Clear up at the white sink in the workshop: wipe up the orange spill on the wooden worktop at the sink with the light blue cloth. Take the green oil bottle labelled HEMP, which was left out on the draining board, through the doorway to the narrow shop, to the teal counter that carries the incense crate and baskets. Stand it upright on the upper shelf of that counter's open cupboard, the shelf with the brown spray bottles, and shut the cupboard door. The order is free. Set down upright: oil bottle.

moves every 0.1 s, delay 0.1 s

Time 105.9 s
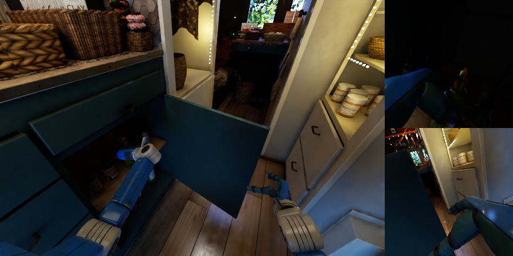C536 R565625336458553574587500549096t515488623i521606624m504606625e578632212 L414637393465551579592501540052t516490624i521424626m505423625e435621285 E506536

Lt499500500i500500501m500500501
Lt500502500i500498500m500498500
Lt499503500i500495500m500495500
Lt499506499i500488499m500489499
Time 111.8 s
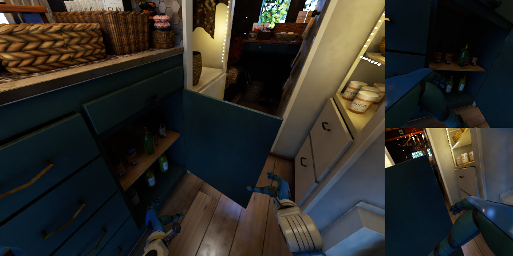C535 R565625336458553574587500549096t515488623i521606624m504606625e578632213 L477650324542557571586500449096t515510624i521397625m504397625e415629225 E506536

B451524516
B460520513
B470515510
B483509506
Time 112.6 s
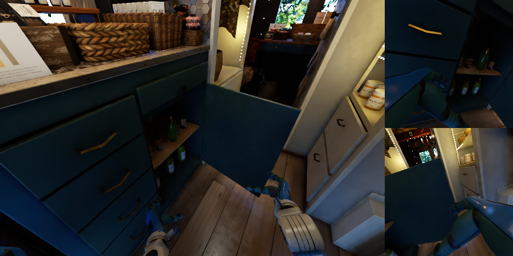C536 R566625336458553574587500549096t515488623i521606624m504606625e578632212 L477650323542557570586500449096t515510624i521397625m504397625e415629225 E506536

hold
hold
hold
R507489502500499500500
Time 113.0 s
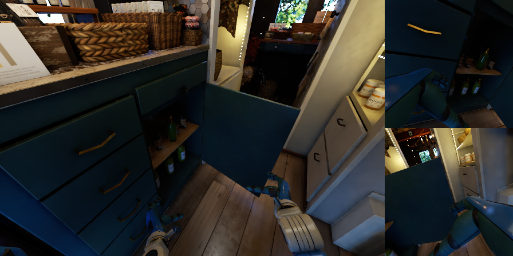C535 R566625336458553574587500549096t515488623i521606624m504606625e578632213 L477650324542557571586500449096t515510624i521397625m504397625e415629225 E506536

R514478504500497500500
R522466507500496500500
R527460510500495500500e541486523
R531456512501494500500e545481526
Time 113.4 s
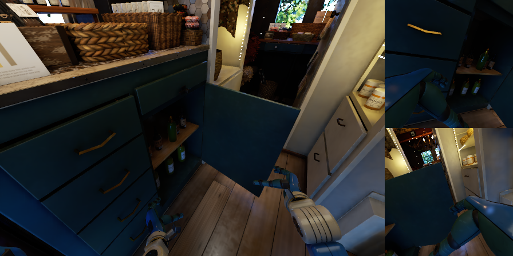C535 R575611340454553571584500554096t515488623i521606624m504606625e589629220 L477650324542557571586500449096t515510624i521397625m504397625e415629225 E506536

R533458514500494500500e544477525
R535463518500494500500e539476525
R537467522500494499500
R539475526501495500500
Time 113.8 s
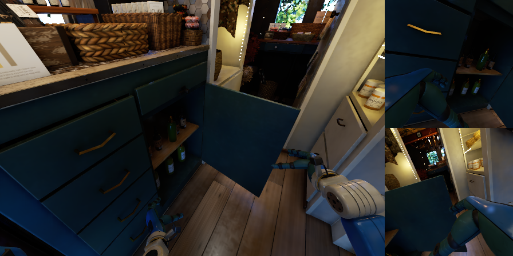C535 R587599346449553567579500561096t515488623i521606624m504606625e606619230 L477650324542557571586500449096t515510624i521397625m504397625e414629225 E506536

R541482530501496500500
R541491534500496500500
R540495536500496500500
R539498536500496500500
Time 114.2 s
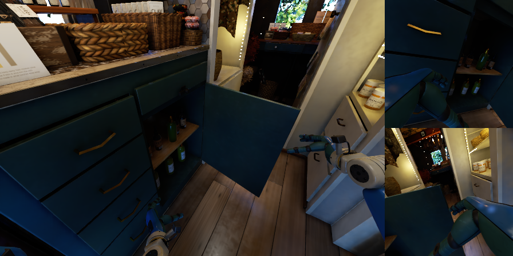C536 R604594360444553564575501566096t515488623i521606624m504606625e614610240 L477650324542557570586500449096t515510624i521397625m504397625e414629225 E506536

R539498536501497500500
R539499535501497499500
R536499536500497499500
R522499536500497499500
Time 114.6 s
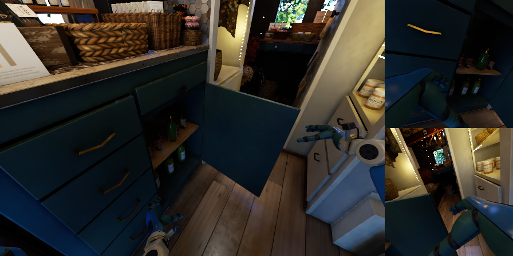C536 R620594375441553561572500570096t515488623i521606624m504606625e617602252 L477650323542557571586500449096t515510624i521397625m504397625e414629225 E506536

R505499534
R487500530500499500500
R476499525
R470498522
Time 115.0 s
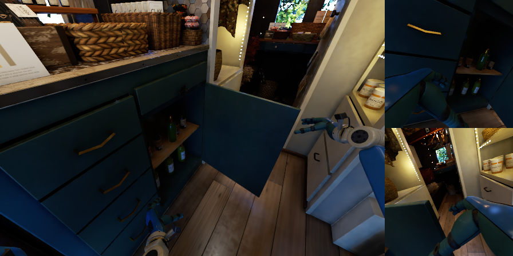C536 R616594388439553559570500572096t515488623i521606624m504606625e614598264 L477650323542557571586500449096t515510624i521397625m504397625e414629224 E506536

R470498519
R475498516
R481498512
R489499506
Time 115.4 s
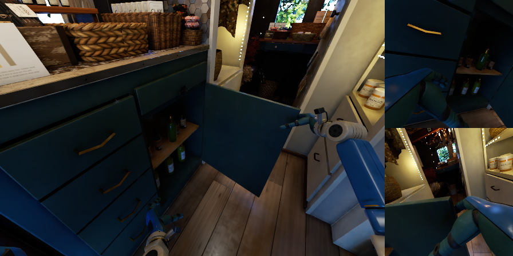C536 R607594395439553559570500571096t515488623i521606624m504606625e610599270 L477650323542557570586500449096t515510624i521397625m504397625e414629224 E506536

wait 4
R499498500
hold
hold
hold
R495498495
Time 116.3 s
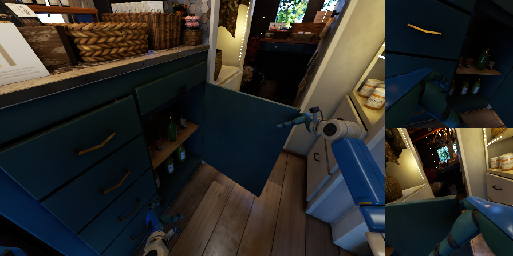C536 R606594395439553560570500571096t515488623i521606624m504606625e609599271 L477650323542557571586500449096t515510624i521397625m504397625e414629224 E506536

R491498490
R487498485
R483498482500499500500
R478498477500498499500
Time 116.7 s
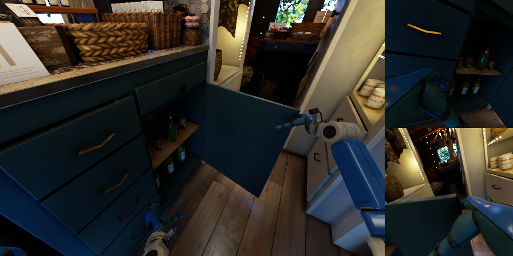C536 R602594390439553559570500571096t515488623i521606624m504606625e609602267 L477650323542557571586500449096t515510624i521397625m504397625e414629224 E506536

R474499474500497499500
R471499472500496500500e503511479
R470498471500496500500
R467498470500496500500
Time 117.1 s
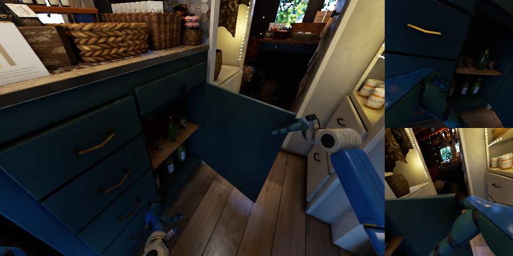C536 R591594379437553557567500574096t515488623i521606624m504606625e610607258 L477650323542557570586500449096t515510624i521397625m504397625e414629224 E506536

R463498470500496500500
R460499471500495500500
R458499471500495500500
R457498473500495500500
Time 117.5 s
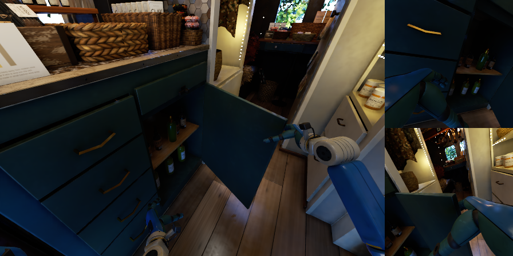C536 R577594368434553554563500578096t515488623i521606624m504606625e608612252 L477650323542557571586500449096t515510624i521397625m504397625e414629225 E506536

R455498474500495500500
R454499476500495500500
R453499478500495500500
R452498481500495500500
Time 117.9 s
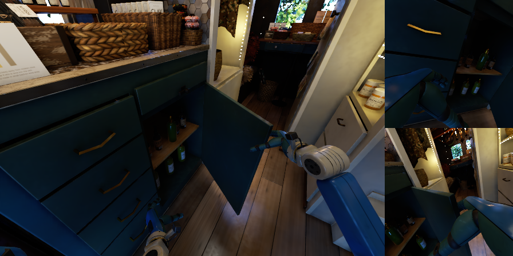C536 R557594357431553549557499582096t515488623i521606624m504606625e603617250 L477650323542557571586500449096t515510624i521397625m504397625e414629225 E506536

R451498483500495500500e486508507
R451498486500495500500
R451498488500495500500
R449499490500495500500
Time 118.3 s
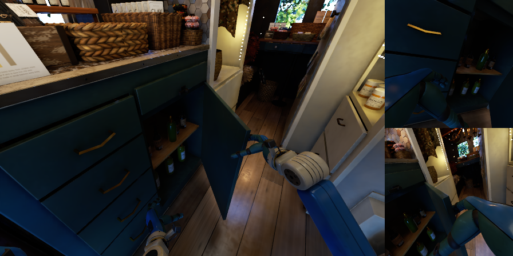C536 R537594351428553544552499585096t515488623i521606624m504606625e596620254 L477650323542557571586500449096t515510624i521397625m504397625e414629225 E506536

R449499492500495500500
R451498495500496500500
R453499497500496500500e476502519
R453499499500496500500
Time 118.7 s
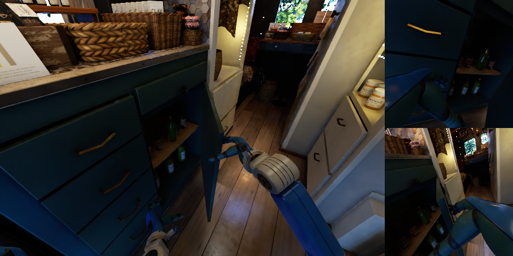C536 R516594349425553540547499588096t515488623i521606624m504606625e585623261 L477650323542557571586500449096t515510624i521397625m504397625e415629225 E506536

R454499501500495500500
R454498503500495500500
R456499505500496500500
R459498506500497501500e476495518
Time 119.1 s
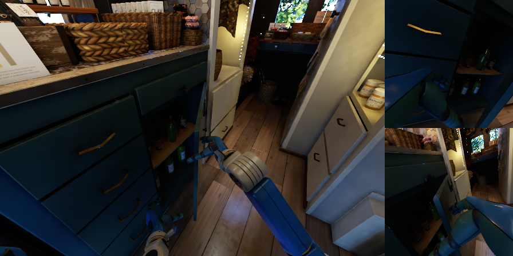C536 R498594350423553535541500591096t515488623i521606624m504606625e574623269 L477650323542557571586500449096t515510624i521397625m504397625e415629225 E506536

R463498507500497501500e486490521
R465498508500496500500e492485524
R465499509500496500500e494482526
R466499510500497500500e493481526
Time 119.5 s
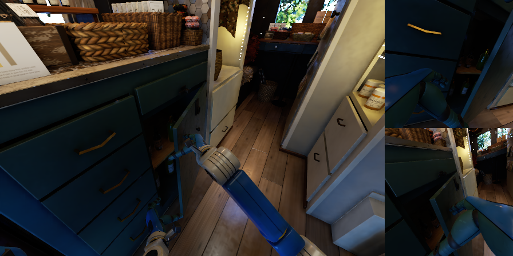C536 R484594353421553532537500593096t515488623i521606624m504606625e569617278 L477650323542557571586500449096t515510624i521397625m504397625e415629224 E506536

R467498510500497500500e492480525
R471498510500497500500e494479524
R474498510500497500500e496479522
R478499510500498500500e496479521
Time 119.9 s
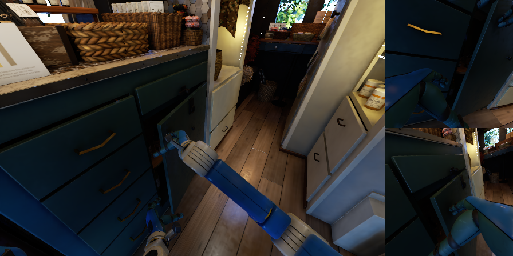C536 R471594357420553528533500594096t515488623i521606624m504606625e566609288 L477650323542557571586500449096t515510624i521397625m504397625e415629224 E506536

R478498510500498500500e495478520
R480498510500498500500e496478518
R481498509e496478517
R485499507501498500500e496482513
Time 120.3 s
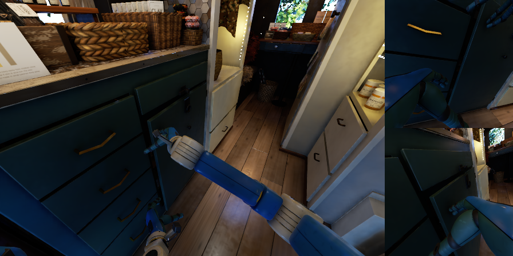C536 R462594361419553526531500595096t515488623i521606624m504606625e564600295 L477650323542557571586500449096t515510624i521397625m504397625e415629224 E506536

R488498506e495486510
R490498506e493491506
R490498505e491495504
R490499505500499500500
